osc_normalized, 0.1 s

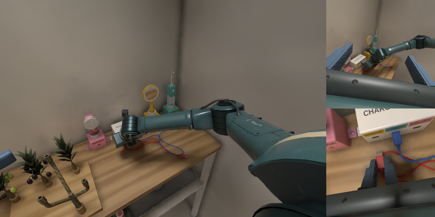R 597 -163 40, 52 1 -85, 1 -100 -1, 15. L 396 98 392, 43 -90 -7, -90 -43 -4, 110. Base. Head -32 37. Camera 103 -47 585, 68 -43 -60, -53 -85 0

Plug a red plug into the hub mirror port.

[-0.002, 0.004, -0.003, 0.000, 0.000, 0.000, 1.00, 0.000, 0.000, 0.000, 0.000, 0.000, 0.000, -1.00, 0.000, 0.000, 0.000, 0.000, 0.000]
